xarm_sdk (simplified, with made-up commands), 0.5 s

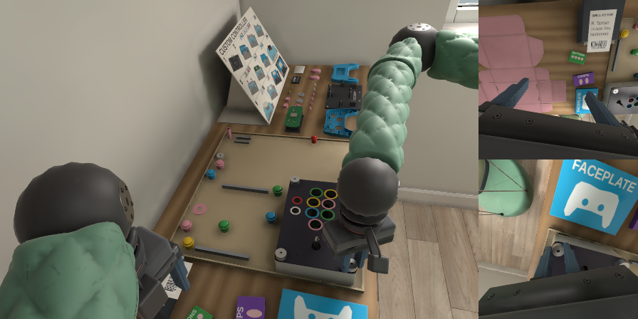R 568 90 871, 0 0 -100, 69 72 0, 21. L 741 394 1043, 0 0 -100, 0 -100 0, 110. Base. Camera 514 461 1447, 46 -61 -65, -84 -52 -11
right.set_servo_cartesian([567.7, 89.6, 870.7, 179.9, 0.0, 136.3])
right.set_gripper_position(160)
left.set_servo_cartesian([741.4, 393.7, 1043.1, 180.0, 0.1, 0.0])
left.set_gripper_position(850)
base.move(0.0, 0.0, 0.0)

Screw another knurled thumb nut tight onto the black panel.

right.set_servo_cartesian([567.8, 90.8, 870.2, 179.9, -0.2, 73.7])
right.set_gripper_position(0)
left.set_servo_cartesian([741.6, 393.6, 1043.0, 180.0, 0.0, 0.0])
base.move(0.1, 0.1, 0.0)
